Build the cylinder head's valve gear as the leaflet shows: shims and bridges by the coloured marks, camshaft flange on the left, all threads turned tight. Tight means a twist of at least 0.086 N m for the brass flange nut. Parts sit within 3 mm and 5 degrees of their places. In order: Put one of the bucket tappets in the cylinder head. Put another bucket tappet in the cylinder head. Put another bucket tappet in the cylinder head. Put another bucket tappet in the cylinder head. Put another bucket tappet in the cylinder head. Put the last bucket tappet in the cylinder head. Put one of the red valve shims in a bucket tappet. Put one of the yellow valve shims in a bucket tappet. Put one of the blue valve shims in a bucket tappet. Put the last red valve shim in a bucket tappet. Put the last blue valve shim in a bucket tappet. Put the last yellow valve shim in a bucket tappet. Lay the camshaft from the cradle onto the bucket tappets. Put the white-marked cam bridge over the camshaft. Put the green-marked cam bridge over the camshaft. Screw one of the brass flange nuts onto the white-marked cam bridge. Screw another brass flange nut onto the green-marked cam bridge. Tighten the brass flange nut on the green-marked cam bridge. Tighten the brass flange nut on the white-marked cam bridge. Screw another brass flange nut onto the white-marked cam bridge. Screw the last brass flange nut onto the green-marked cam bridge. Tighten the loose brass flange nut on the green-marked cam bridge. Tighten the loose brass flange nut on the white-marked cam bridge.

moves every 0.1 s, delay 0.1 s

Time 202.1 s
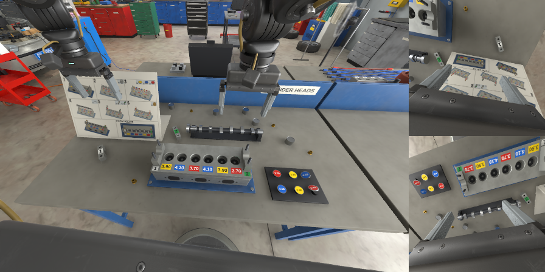C549 R529567329500600500401500511110e567472276 L417567350500600500401500511110e391488292

hold
R500499500 L500498500
R500495500e500495500 L500495500e500495500
R500489500e500489500 L500489500e500489500
R500484499e500483500 L501484500e499484500
R500480499e500480500 L500480499e500480500
R500475499e500477499 L500475499e501477499
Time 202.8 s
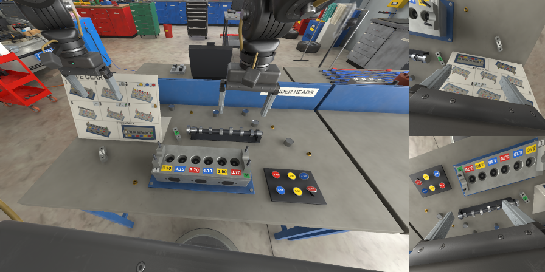C549 R529566329500600500401500511110e567471276 L417566350500600500401500511110e392486292

R500472500e500476498 L500472500e502475499
R500473500e500476498 L501473500e502476499
R501476500e500477499 L501476500e501477500
R500478500e500478500 L500478500e500478500
R500478500e500478500 L500478500e500478500
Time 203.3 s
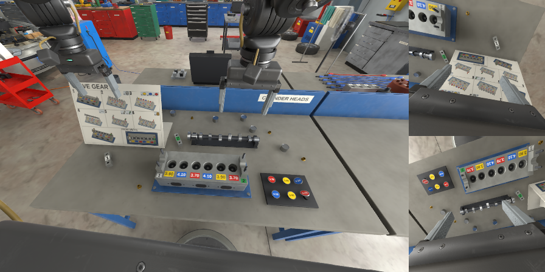C549 R529565329500600500401500511110e567470275 L417565350500600500401500511110e392486292

R500479500e500478501 L500479500e500478500
R500478500e500478500 L500478500e500478500
R500479500e500478501 L500478500e500478500
R500477500e500477500 L500477500e500477500
R500477500e500477500 L500477499e500477500
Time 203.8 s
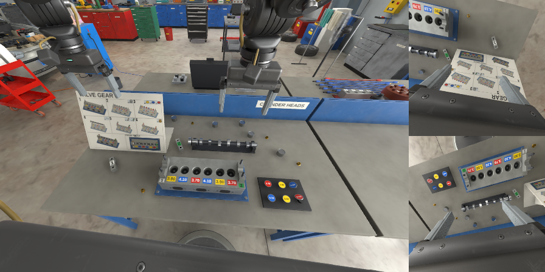C549 R529565329500600500401500511110e567470275 L417565350500600500401500511110e392486292

R500478500e500478500 L500478499e500478500
R500477500e500478500 L500477500e500478500
R500479499e500478500 L500479500e499479501
R500479500e500478500 L500479500e499479501
R501478500e500478500 L500478500e500477500
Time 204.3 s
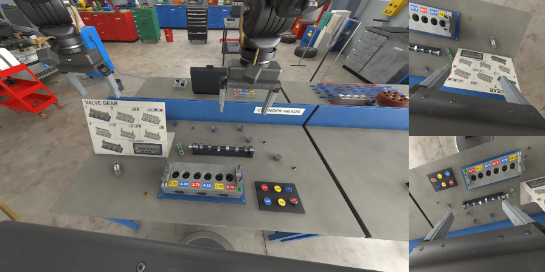C549 R529565329500600500401500511110e567470275 L417565350500600500401500511110e392486292

R500478500e500478500 L501478500e500478500
R500478500e500478500 L501478500e500478500
R500478499e500478500 L500479499e500478500
R500478500e500478500 L500478500e500477500
R500479500e500478501 L500478500e499478500
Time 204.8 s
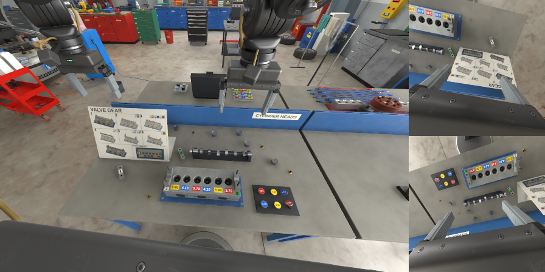C549 R529565329500600500401500511110e567470275 L417565350500600500401500511110e392486292

R500482500e500479502 L500481500e498480501
R501486500e500482503 L500486500e497483502
R501492500e500489502 L500492500e498490501
hold
hold
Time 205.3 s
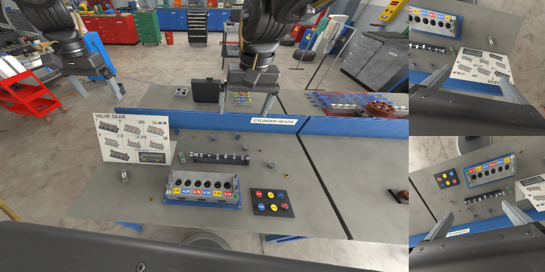C549 R530567329500600500401500511110e567472277 L417567350500600500401500511110e391488292

hold
hold
R500499499
B504500492
B512500477
L502500502 B522499459
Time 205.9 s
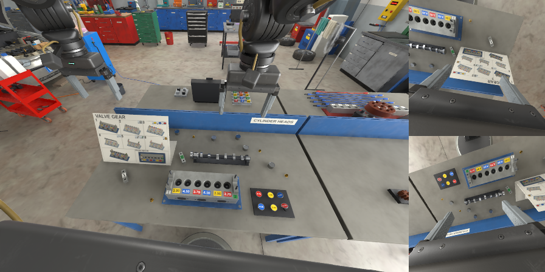C548 R530566329500600500401500511110e568472277 L417567350500600500401500511110e393488295

R504502505 L505501506 B530499445
B535498438
B535498437
B531498443
B524499457
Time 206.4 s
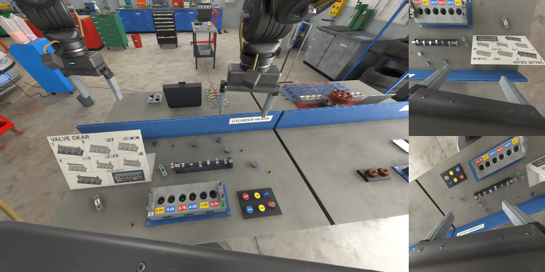C549 R530567329500600499401500511110e568472274 L417567350500600499401500511110e393488294

B514499474
hold
R495497495 L495499494
hold
hold
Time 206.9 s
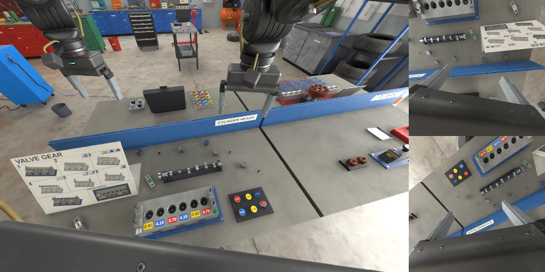C549 R529566329500600500401500510110e567472277 L417567350500600500401500511110e392488293

hold
hold
hold
hold
hold
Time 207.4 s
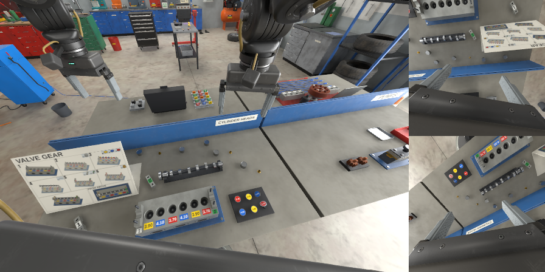C549 R529567329500600500401500511110e566472276 L417567350500600500401500511110e391488292

hold
hold
hold
L500499500
L496497499501499500500
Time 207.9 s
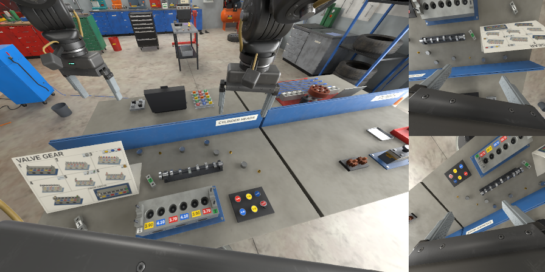C549 R529567329500600500401500511110e567472276 L417567350500600500401500511110e391488292

L491496498501497500500
L486494497502496500500
L482493496502495499500
L479491495503494499500e488497483
L476491494503493499500e487497480
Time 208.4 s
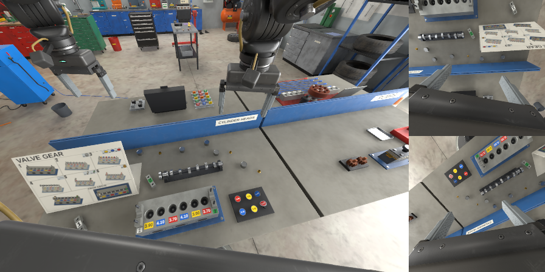C549 R529567329500600500401500511110e567472276 L411564349501600503400501505110e387487287

L473489493504492499500e486497477
L469489490504491498500e482500475
L467490488504491497500e480502473
L465492486504490497500e479504470
L464494485505489496500e478506469
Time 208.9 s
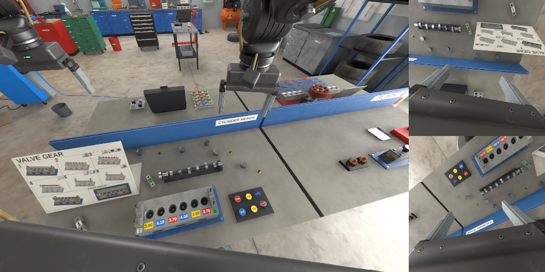C549 R529567329500600500401500511110e567472276 L396559344504599510401505490110e378488274

L464496483505488496500e476509467
L464498481504489495500e475513467
L465502479504489494500e475516467
L467506479504489492500e475520467
L470511479504489491500e475524467
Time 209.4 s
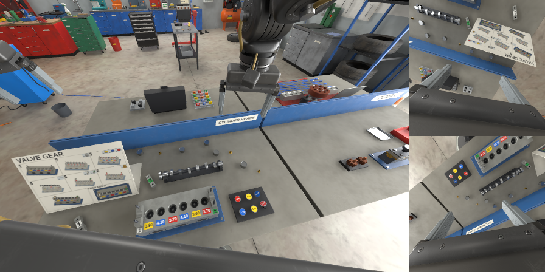C549 R529567329500600500401500511110e567472276 L378559335510598519405516472110e365495257

L473515480503490490500e476528470
L478519481502491490500e476532473
L483523484502492489500e477536477
L489526487502493489500e478539480
L495529490502494488500e480541485
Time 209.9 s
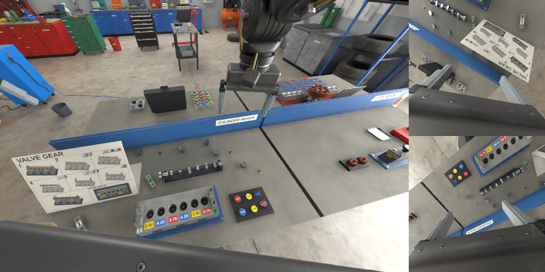C549 R529566329500600500401500511110e567472276 L367568326525593527416534459110e353512244

L501530494501496488500e482542491
L508532499501498487500e484544497
L514531504500500488500e486544503
L521529508500502489500e489542509
L526527511500504489500e492541516
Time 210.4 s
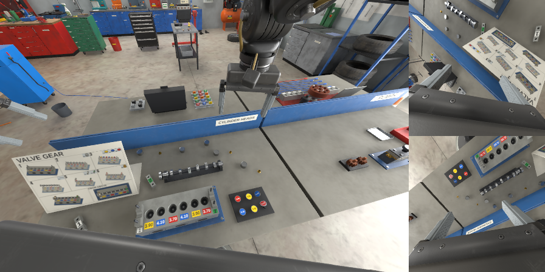C549 R529567329500600500401500511110e567472276 L370583325543585530427552456110e346534243

L532524514500505490500e494539520
L535520517500507492500e496535526
L538515519501508493500e500528530
L540512520501509495500e502524533
L542508521501510497500e505519537
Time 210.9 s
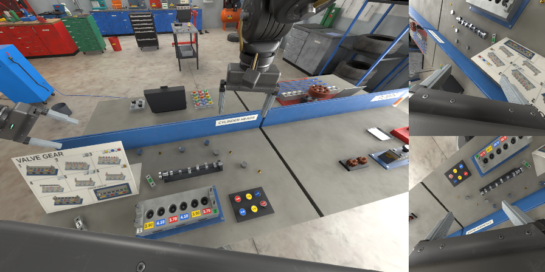C549 R529567329500600500401500511110e567472276 L386594333558577525431563464110e344550256

L542507521500511498500e507514540
Re500499502 L540507522501511500500e510506542
L537507524501512503500e513500544
L533508524502512506500e516494543
L529509524502512509500e519486543
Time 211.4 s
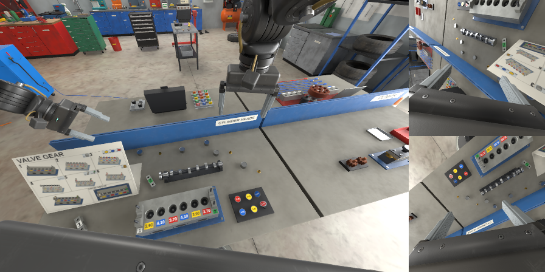C549 R529567329500600500401500511110e567472276 L406598344562578513425563479110e350553278

L523509524502511511500e518481540
L517507522503510512500e521478536
L511505521503509513500e521476532
L505502520504508514500e522473528
L499499520504507515500e522470524
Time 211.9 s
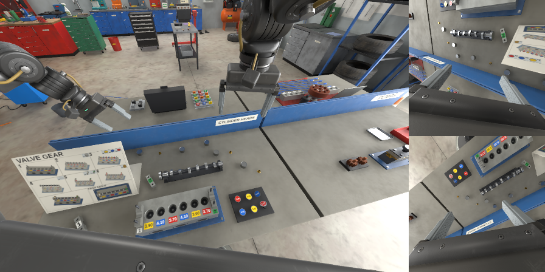C549 R529567329500600500401500511110e567472276 L415601356547588507412547496110e360542295

L494495519504506516500e521468519
L489492515503504516500e520468515
L485490511502502515500e517469509
L481489506501500514500e514471504
L479488500500499512500e511473500
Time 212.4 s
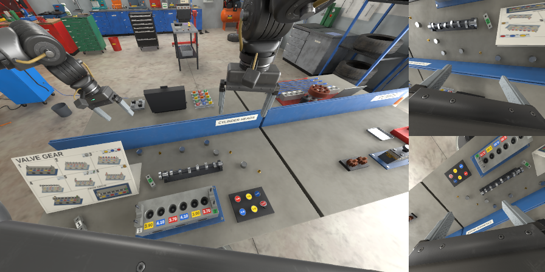C549 R529566329500600500401500511110e567472276 L410598364523597509403523505110e369526302

L477488495498497511500e508476497
L477489491497495509500e506479495
L478491488496494508500e504482493
L479492486496494506500e502484492
L482492486496494505500e501487493
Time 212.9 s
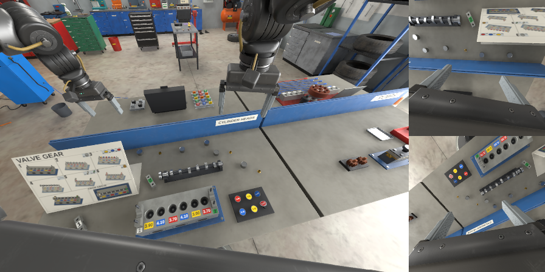C549 R529567329500600500401500511110e567472276 L399593360507600506400507498110e372516299

L484493486496494504500e501490494
L487495488497495503500e501492495
L490496491498496503500e501493496
L494497494498497502500e501495497
L497498496
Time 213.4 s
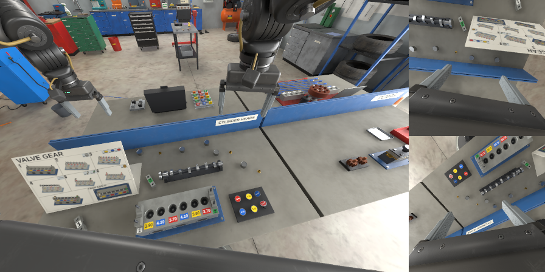C549 R529567329500600500401500511110e567472276 L392590355500600501401501489110e372512296

hold
hold
R500501500500501500500 L499501500
R502505501500506500500e505504507 L494508502500499500500
R504512502500513500500e512509515 L487518504500499500460
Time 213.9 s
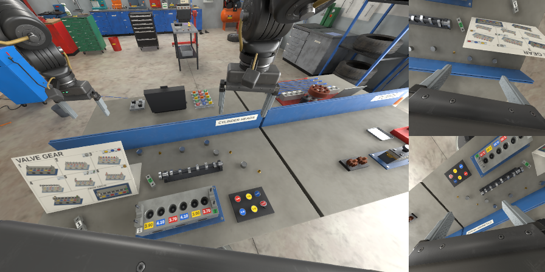C549 R530567329500600500401500513110e568472277 L391590354500600500401500488110e372512297

R506521505500524500500e520517526 L477532507500498500460
R508529508500533500500e524524533 L469543511500498500460
R510534509500539500500e523528534 L463551512500497500460e490533509
R511535508500540500460 L461553513500497501500e491538509
R510534507500540500460 L461553512501497501500e493541511
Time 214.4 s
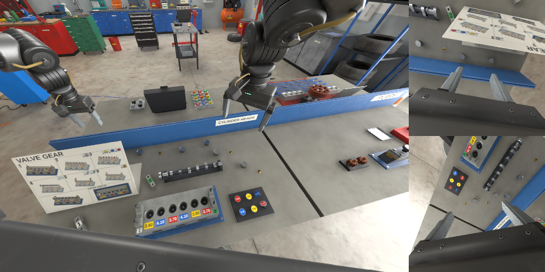C549 R534581332500600500423500564110e578483291 L375612359500600499401500484052e368526300

R510534506500541500460 L461553511501497500500e496543512
R510535507500541500460 L461554510501497500500e499546513
R510535508500541500468e514531524 L463554511501497500500e505546516
R510535508500541500500e516535525 L467557511500498501500e510546518
R511535508500541500500 L473561509500498501500e516550520
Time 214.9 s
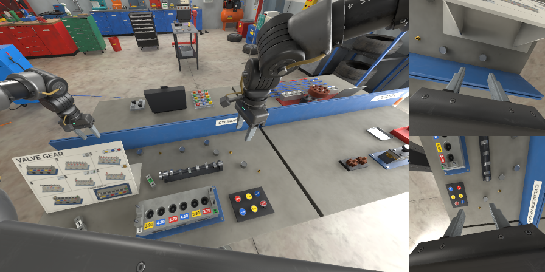C549 R539599336500600500484500599052e584498304 L357639364500600499402500479052e370548308

R512535508500540500500 L482563504
R511535507500540500500 L490564498501499500500
R510534506501541500500 L496563494
R510533507501541500500 L500556494
R511534507500541500500 L502543497
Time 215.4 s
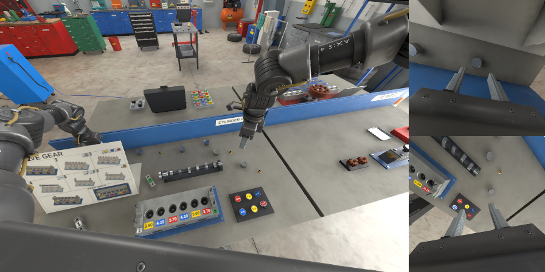C549 R544616340500600500552500586052e589513312 L351670363500600499403500478052e378571314

R511536508500541500500 L502529499
R511536508500541500500e505530511 L502514501
R511535507500541500500
R510534507500541500500
R510535507500541499500
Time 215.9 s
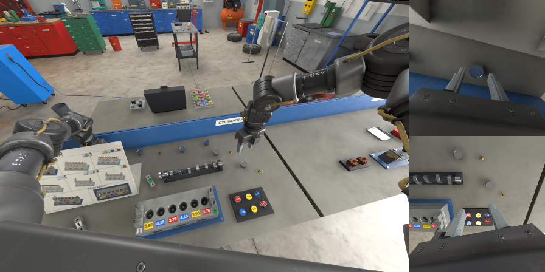C549 R549634344499600500595501531052e593530317 L352678363500600500403500477052e381579315

R510535507500541499500
R510535508501541500500
R511535508501541500500 L500500500
R511535507501541500500e505532502
R510535507500541500500e504532502
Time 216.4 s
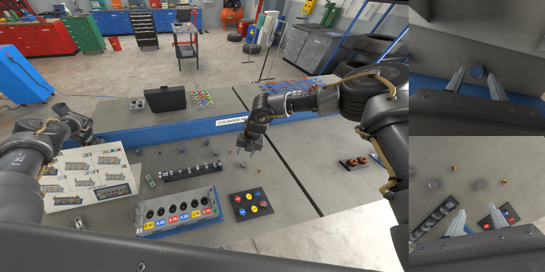C549 R554652348500600500592500461052e596547319 L352678363500600500403500477052e381579315

R510534507500541500500e502531499
R510535507500541500500
R510534508501540500500
R510533507501539500500
R509530506500534500500
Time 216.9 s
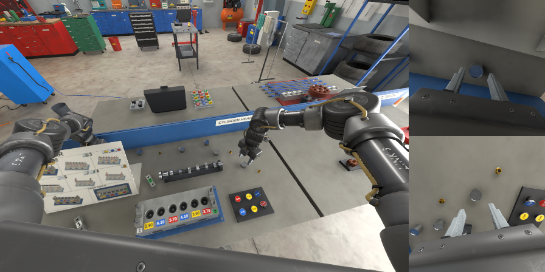C549 R559669352500600500545500411052e597564319 L352678363500600500403500478052e381579315

R506525504500524500500
R503520502500514500500
R500511501
R500504501
hold
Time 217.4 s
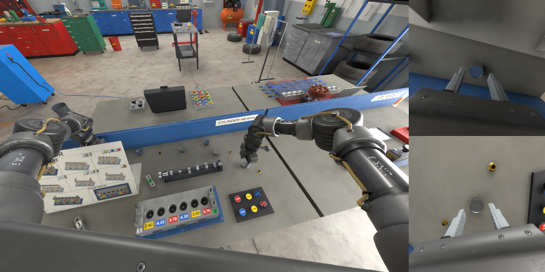C549 R561678353500600500522500402052e596572318 L352678363500600500403500478052e381579315

hold
hold
L501509501
L502516502
L502516501
L500508501500500500478
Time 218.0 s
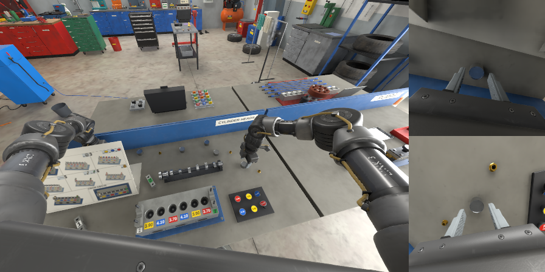C549 R561678353500600500523500403052e596572318 L352682364500600500403500478052e386584316

hold
hold
L500500499
hold
hold
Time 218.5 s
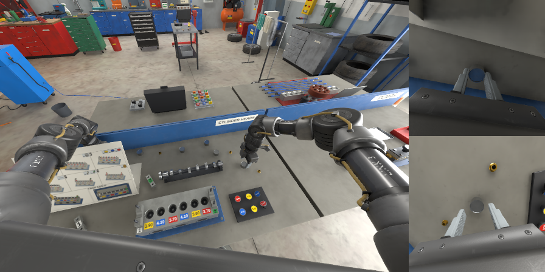C549 R561678353500600500523500403052e596572318 L352683364500600500403500477035e387585316

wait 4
L500498500
L500490500
L500477500
L500457501
L500441502
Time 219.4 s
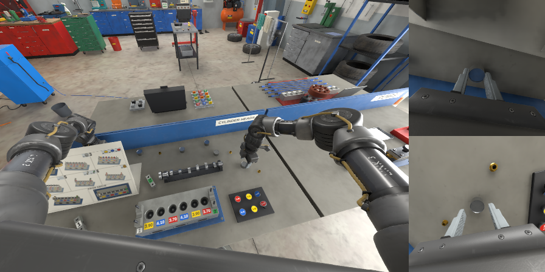C549 R561678353500600500523500403052e596572318 L352678363500600500403500477035e380576314

L502432503500501500500e474446491
L505431503500502500500e480449490
L513433498500505500500e479452484
L522437492500508500500e479456478
R500500499 L531444484499511500500
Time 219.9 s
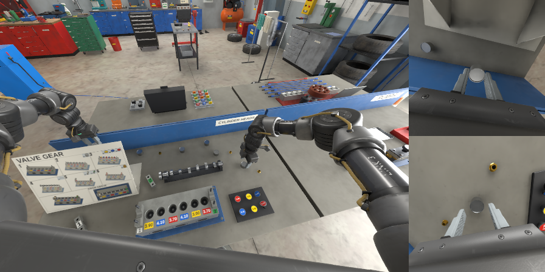C549 R561678353500600500523500403052e595572318 L355646364499600501402500482035e368552306

L538449479499513499500
L543453478499515499500e487472479
L546456477499516500500e492468482
L548461475499517500500e496470486
L551466474499518499500e499471489
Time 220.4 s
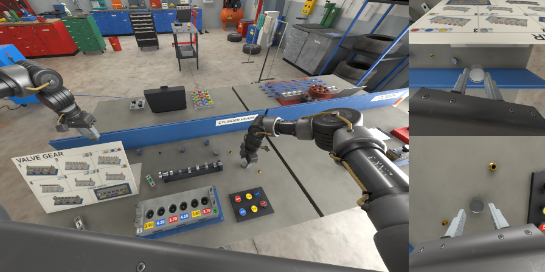C549 R561678353500600500523500403052e596572318 L375621354499600501400499506035e362536296

L554477472499519499500e502477494
L556487471499519500500
L557498471499520500500
L557506472499520499500
L556515471499520499500e515497518
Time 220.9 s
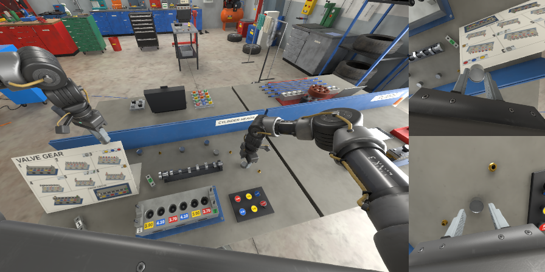C549 R561678353500600500523500403052e596572318 L401613341499600501408499539035e364530297

L555520471499519499500e521497524
L555524471499519499500
L555527472499519499500
L554528473499519499500
L554529473499519499500
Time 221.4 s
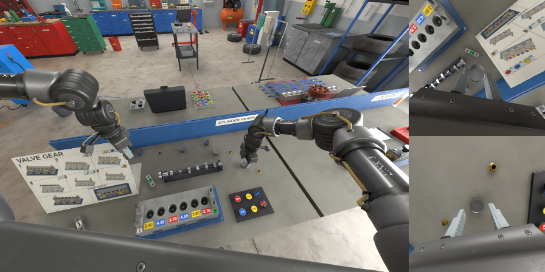C549 R561678353500600500523500403052e596572318 L428624327499600501425499567035e377531312

L553528473499519500500
L553528472499519500500
L553527472500518499500
L553528471500518499500
L552527472500519500500
